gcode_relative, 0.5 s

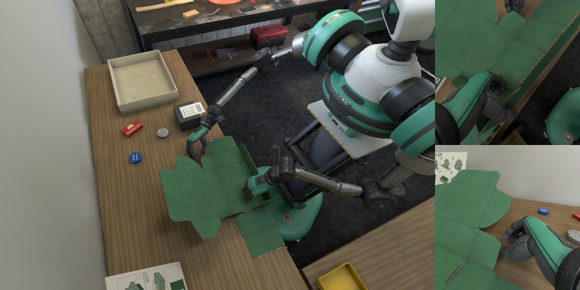R 545 -195 33, 16 61 -78, 98 0 21, 16, tips 15 31 124, 21 62 125, 4 62 125, -12 63 122, -27 65 110. L 371 48 24, -21 8 -97, -91 35 23, 50, tips 15 -14 125, 21 -78 125, 4 -80 125, -13 -80 121, -27 -82 109. Base. Camera 686 294 867, -24 -51 -83, -92 40 3

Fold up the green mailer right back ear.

T1 G91 G1 X-35.4 Y28.1 Z22.2 A-3.8 B-2.2 C3.9 S15.3
T1 M100 (thumb) 1.3 0.1 0.1
T2 G91 G1 X0.0 Y0.0 Z0.0 A0.0 B0.0 C0.0 S61.0
T2 M100 (thumb) -0.7 -0.7 -1.4
T2 M100 (index) -0.1 -1.8 -1.0
T2 M100 (middle) -0.8 1.1 0.0
